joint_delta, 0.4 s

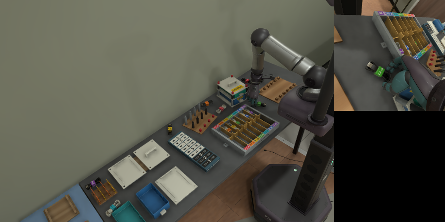R joints -3 70 -24 96 -122 -53 2, 428 -67 26, 10 -18 -98, -46 86 -21, 38, tips 15 20 124, 24 73 125, 6 74 125, -10 40 66, -22 39 60. Torso joints 826. Base. Camera -389 1202 1298, 63 -41 -66, -63 -77 -12

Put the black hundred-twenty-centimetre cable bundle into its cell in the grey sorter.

R500500500500500501499478t500511500i500489500m500489500r500500500l500500500
